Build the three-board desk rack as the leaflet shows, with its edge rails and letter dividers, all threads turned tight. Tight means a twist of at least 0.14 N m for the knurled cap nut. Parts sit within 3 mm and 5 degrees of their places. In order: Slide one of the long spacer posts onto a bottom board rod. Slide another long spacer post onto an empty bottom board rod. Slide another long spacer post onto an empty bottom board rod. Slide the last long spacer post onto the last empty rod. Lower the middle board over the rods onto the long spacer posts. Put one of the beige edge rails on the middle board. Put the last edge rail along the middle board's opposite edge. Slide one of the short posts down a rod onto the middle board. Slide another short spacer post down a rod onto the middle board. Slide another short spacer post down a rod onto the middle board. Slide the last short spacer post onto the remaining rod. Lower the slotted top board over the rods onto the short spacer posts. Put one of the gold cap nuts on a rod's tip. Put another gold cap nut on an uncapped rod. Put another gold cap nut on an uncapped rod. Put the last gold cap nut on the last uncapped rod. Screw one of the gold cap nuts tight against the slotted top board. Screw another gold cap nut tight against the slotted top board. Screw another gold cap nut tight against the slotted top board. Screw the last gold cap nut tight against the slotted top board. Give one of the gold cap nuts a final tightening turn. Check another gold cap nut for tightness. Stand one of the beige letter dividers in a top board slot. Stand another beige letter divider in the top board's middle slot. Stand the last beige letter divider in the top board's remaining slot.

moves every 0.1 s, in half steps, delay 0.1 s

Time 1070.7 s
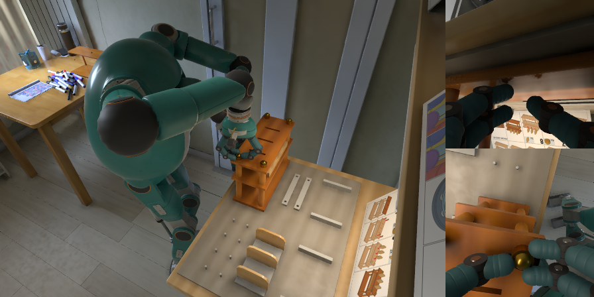C542 R504639396500600500409500542008t500487628i512515631m488509628e458565339 L516676417544561434583500555012t500515645i512486646m488486647e512633526

R502500499500554500500i500486493
Rt500511494
Rt500510494i500487493m500495499
Ri500488493m500496499
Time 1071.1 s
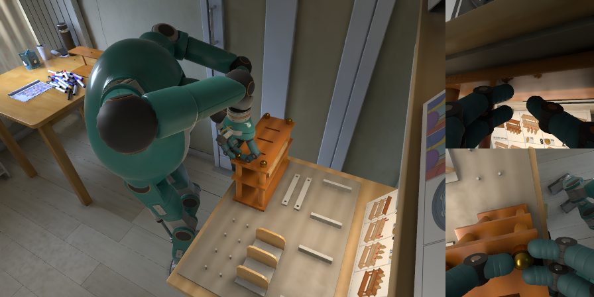C542 R504639396500600500421500561008t500487628i512515631m488509628e457564340 L516676417544561434583500555012t500515645i512486646m488486647e513633526

Rt500507496i500491495m500497499 Li500496502
Rt500502499i500497499m500499500
Rt500499500i500501500m500501500
Rt500498500i500502500m500502500
Rt500497500i500504500m500504500
Rt500496500i500505500m500505500
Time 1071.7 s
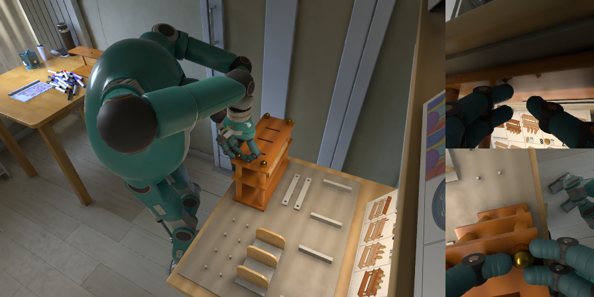C542 R504639396500600500421500562012t500485629i512517632m488511628e457564340 L516676417544561434583500555012t500515645i512486647m488486647e513633526

Rt500494500i500505499m500507501
Rt500496500i500502499m500506501
Rt500498501m500505502
Ri500499500
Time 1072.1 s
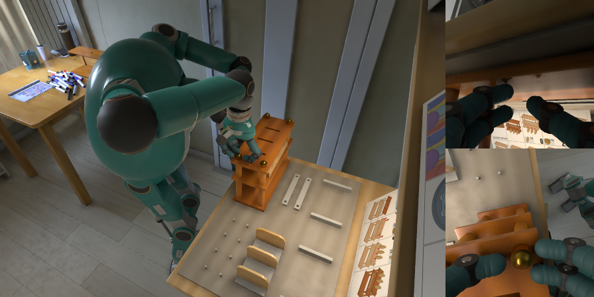C542 R504639396500600500421500562023t500479629i512521631m488518629e457564340 L516676417544561434583500555012t500515645i512486647m488486647e513633526

hold
hold
R502500499500498500500
R500500500500488500500
R499500498500474500500
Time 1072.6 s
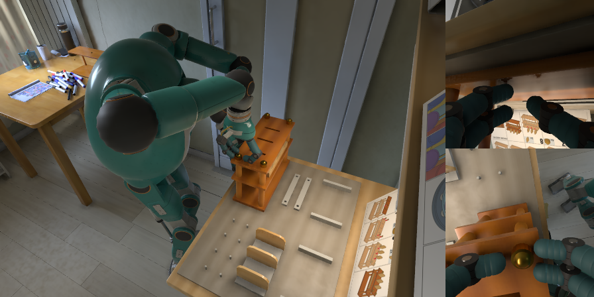C542 R504639396500600500419500559023t500479630i512520631m488519630e457564339 L516676417544561434583500555012t500515645i512486647m488486647e513633526

R499500498500438500500
R500500500499402498500
R500500500499384498500e502502499
R500500500499390498500 Li500497501
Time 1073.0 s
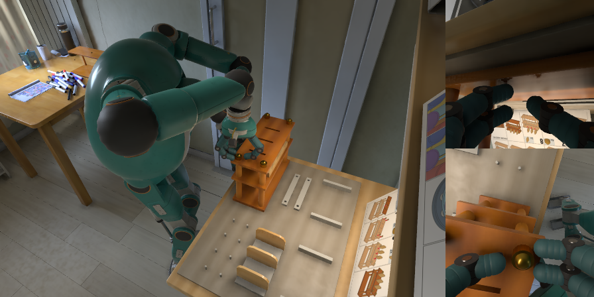C542 R504639396500600500400500500023t500480630i512520631m488519630e457565339 L516676417544561434583500555012t500515645i512486647m488486647e513633526

R500500500500430500500
R500502500500474500500
hold
hold
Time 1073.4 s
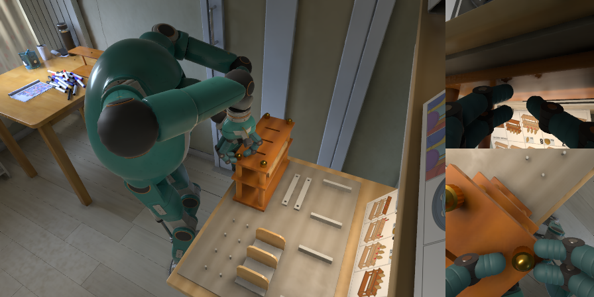C542 R504639397500600500405500469023t500480630i512520631m488519630e457566339 L516676417544561434583500555012t500515645i512486646m488486647e513633526

R501500502t500505500i500496500m500496500
R500500504500502500500t500506500i500495500m500495500
R500502504500504500500i500495500
R501502502500506500500t500503500i500498500m500495500
R502500499500508500500t500503500i500500499m500495500
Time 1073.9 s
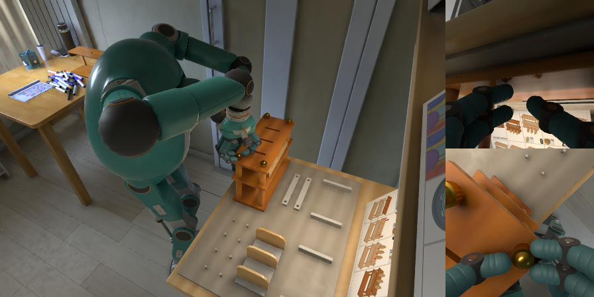C542 R503639397500600500404500471013t500485630i512516631m488515630e458566339 L516676417544561434583500555012t500515645i512486646m488486647e513633526

R502500499500516500500
R502500499501542502500t500501498i500497498m500499499
R502502499501568502500t500506495i500491497m500495497 Li500497502
R503500497501578502500t500507494i500490496m500494496e499492503
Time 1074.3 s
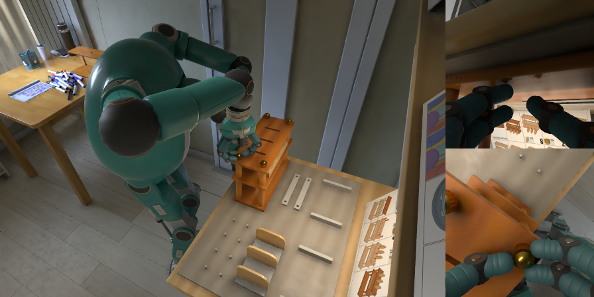C542 R504639397500600500400500493010t500486629i512517630m488511630e458566339 L516676417544561434583500555012t500515645i512486646m488486647e513633526

R504500499501580502500t500505497i500492497m500496498
R502500499500582500500t500506496i500492497
R504500499500578500500t500507496i500492496m500494497
R502500499500548500500m500496498
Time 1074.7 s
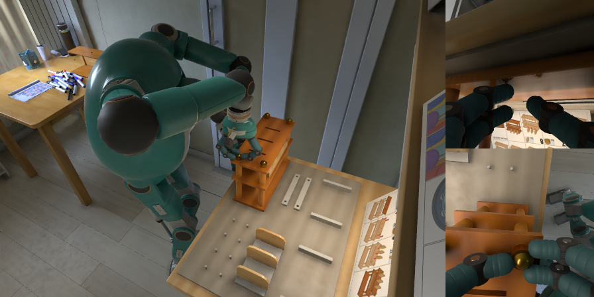C542 R504639397500600500413500550009t500487629i512516631m488509629e458565339 L516676417544561434583500555012t500515645i512486647m488486647e512633526

R502500499500518500500t500508495i500490495
Rt500509495
Rt500511494i500487494m500495498
Rt500508496i500490496m500496499
Rt500503499i500496499m500499500
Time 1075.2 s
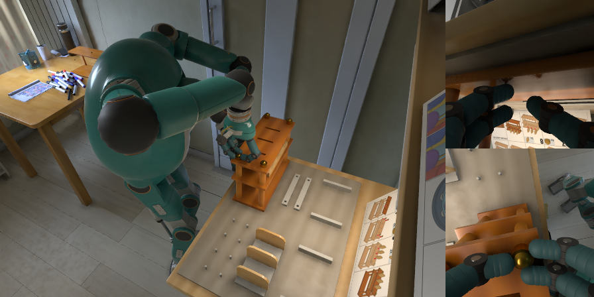C542 R504639396500600500421500562008t500487629i512516631m488508629e458565339 L516676417544561434583500555012t500515645i512486647m488486647e512633526

Rt500499500i500501500m500501500 Li500496501
Rt500497500i500502500m500502500
Rt500496499i500504499m500504499
Rt500495500i500504500m500505500
Rt500495500i500505499m500509501 L500508500
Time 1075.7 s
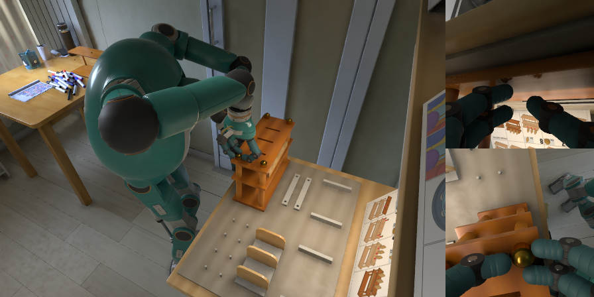C542 R504639397500600500421500562015t500483629i512519631m488511628e458565339 L516676417544561434583500555012t500515645i512486646m488486647e512633526

Ri500502500
Rt500498501i500499500
Rm500503501
Ri500499500 Li500497502
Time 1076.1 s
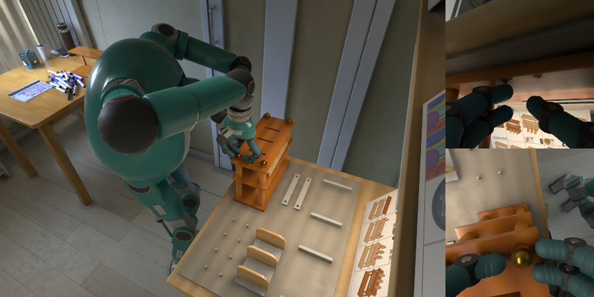C542 R504639397500600500421500562023t500479630i512520631m488519630e458565339 L516676417544561434583500555012t500515645i512486646m488486647e512633526

hold
R500500500500496500500
R500488500500488500500
R502476499500474500500
R503468501500438500500e493492498
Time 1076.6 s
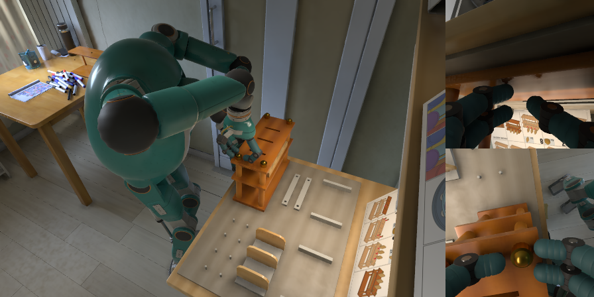C542 R504637397500600500418500557023t500479630i512520631m488519630e457564339 L516676417544561434583500555012t500515645i512486647m488486647e512633526

R503470501500404500500e496494501
R509476496499388498500e498496501
R516484492499386498500e502500499
R521488488499386498500e504502500
